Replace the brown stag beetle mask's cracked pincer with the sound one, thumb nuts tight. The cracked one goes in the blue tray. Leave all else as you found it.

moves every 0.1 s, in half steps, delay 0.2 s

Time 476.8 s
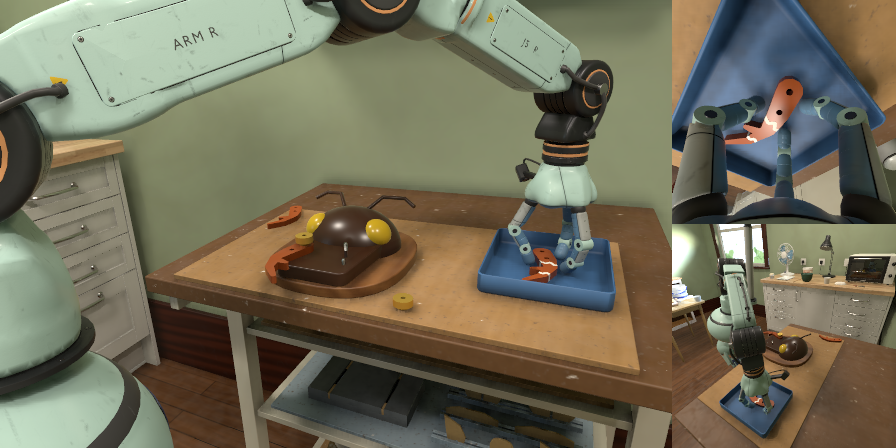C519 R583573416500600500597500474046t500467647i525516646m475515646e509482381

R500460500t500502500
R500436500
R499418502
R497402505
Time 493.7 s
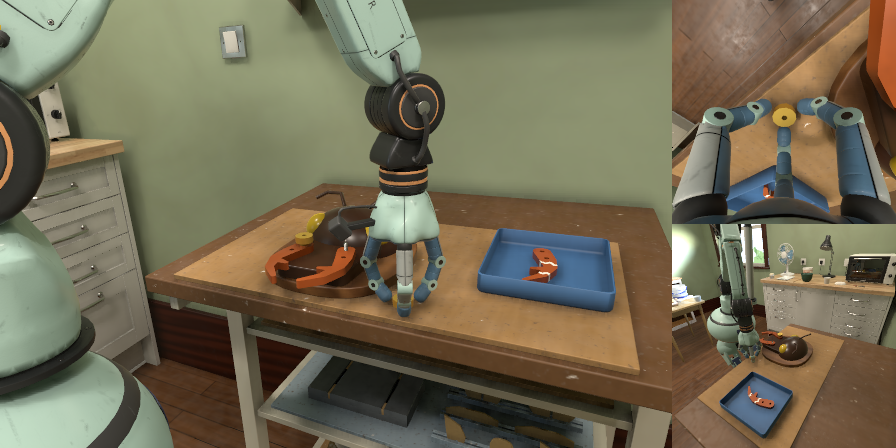C519 R522574391500600500510500599034t500476647i522513646m478513647e479438373

Rt500506500i496498500m505497500
Rt500501500i496498500m503499500
Rt500504498i496498498m505497497
Rt500510495i489493494m513493493
Rt500516492i483490490m519489489
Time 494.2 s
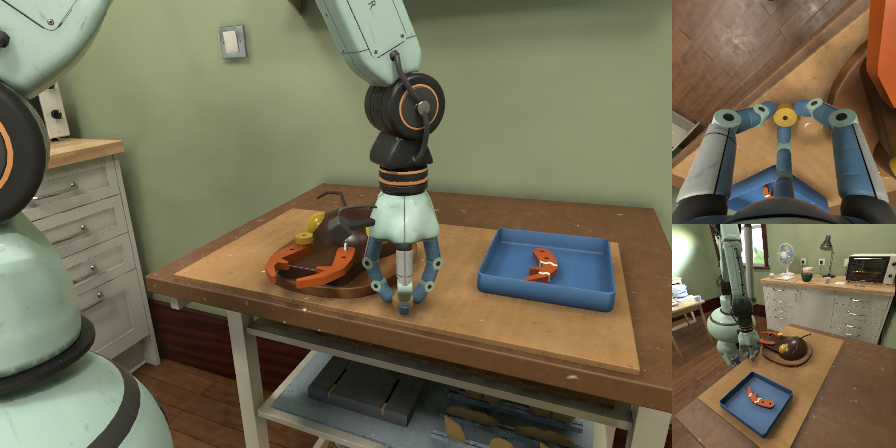C519 R522574391500600500510500599025t500481648i519511647m482510648e479438373

Rt500512494i486492493m515491492
hold
Rt500511495
hold
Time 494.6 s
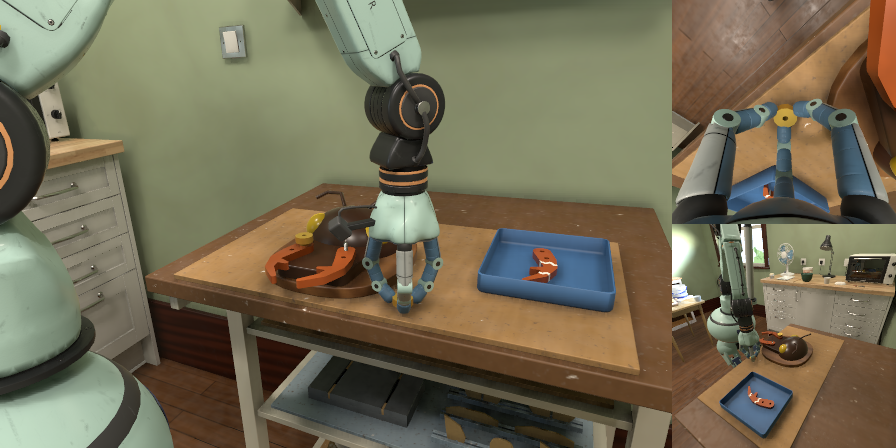C519 R522574391500600500510500599022t500483646i517510646m483510646e479438373

hold
R500482500
R500460500
R500440500
R499426502500496500500
